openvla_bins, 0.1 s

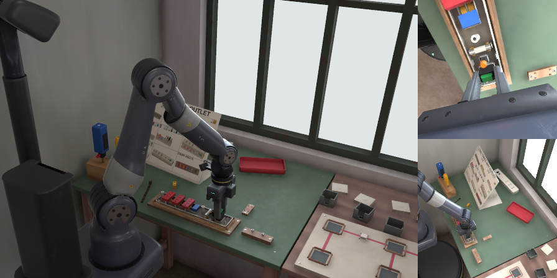R 37 240 1386, -3 89 45, 50 -38 78, 27. Base. Camera 882, 3 -89 -45

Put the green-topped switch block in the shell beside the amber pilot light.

128 129 129 128 128 128 50 128 128 128
